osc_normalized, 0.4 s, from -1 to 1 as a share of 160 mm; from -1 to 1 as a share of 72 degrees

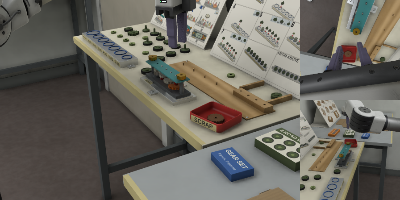R 696 -50 177, 0 -1 -100, 68 73 0, 35. Camera 479 -1052 508, 13 89 -43, 98 -17 -6

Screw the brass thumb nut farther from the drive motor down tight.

[-0.023, -0.046, 0.100, 0.000, 0.000, 0.000, 0.37]
